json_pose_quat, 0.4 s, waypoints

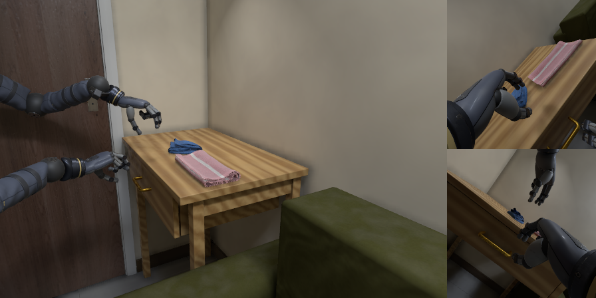R 548 59 778, 65 22 -72, 69 23 69, 36, tips 15 21 124, 24 72 125, 6 73 125, -10 40 66, -21 39 59. L 662 108 919, 31 -12 -94, -88 34 -34, 54, tips 15 -13 125, 24 -81 125, 6 -82 125, -10 -40 66, -21 -39 60. Base. Camera 469 -963 1144, 40 87 -28, 91 -42 0
{"right": {"position": [0.548, 0.059, 0.778], "rotation": [0.216, 0.540, 0.755, 0.302], "gripper": 0.036, "thumb": [0.015, 0.021, 0.124], "index": [0.024, 0.072, 0.125], "middle": [0.006, 0.073, 0.125], "ring": [-0.010, 0.040, 0.066], "little": [-0.021, 0.039, 0.059]}, "left": {"position": [0.662, 0.108, 0.919], "rotation": [0.098, -0.556, 0.814, -0.139], "gripper": 0.054, "thumb": [0.015, -0.013, 0.125], "index": [0.024, -0.081, 0.125], "middle": [0.006, -0.082, 0.125], "ring": [-0.010, -0.040, 0.066], "little": [-0.021, -0.039, 0.060]}, "base": [0.000, 0.000, 0.000]}

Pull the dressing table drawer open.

{"right": {"position": [0.589, 0.088, 0.727], "rotation": [0.222, 0.533, 0.755, 0.311], "index": [0.023, 0.073, 0.125], "middle": [0.007, 0.073, 0.125]}, "left": {"position": [0.750, 0.151, 0.917], "rotation": [0.082, -0.494, 0.854, -0.139], "thumb": [0.015, -0.012, 0.125], "little": [-0.021, -0.039, 0.059]}}
